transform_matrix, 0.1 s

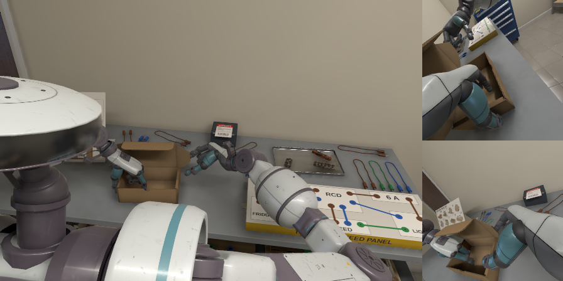R 749 -103 999, -12 86 -50, 99 13 0, 50, tips 21 11 153, 20 108 154, 9 55 93. L 704 119 885, 0 5 -100, -15 99 5, 48, tips 21 -11 153, 21 -104 155, 9 -54 93. Base. Camera -223 -279 1711, 85 9 -53, 12 -99 3
right matrix: -0.068 0.991 -0.116 0.749 0.492 0.135 0.860 -0.103 0.868 0.001 -0.497 0.999; gripper: 0.050; thumb: 0.021 0.011 0.153; index: 0.020 0.108 0.154; middle: 0.009 0.055 0.093
left matrix: -0.989 -0.148 -0.003 0.704 -0.148 0.988 0.049 0.119 -0.005 0.049 -0.999 0.885; gripper: 0.048; thumb: 0.021 -0.011 0.153; index: 0.021 -0.104 0.155; middle: 0.009 -0.054 0.093
base: 0.000 0.000 0.000

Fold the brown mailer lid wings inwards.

right matrix: -0.068 0.990 -0.123 0.730 0.490 0.140 0.860 -0.089 0.869 -0.002 -0.495 0.998; gripper: 0.049; index: 0.022 0.105 0.154; middle: 0.009 0.055 0.092
left matrix: -0.989 -0.148 -0.018 0.703 -0.149 0.984 0.100 0.127 0.003 0.101 -0.995 0.870; gripper: 0.033; index: 0.023 -0.092 0.155
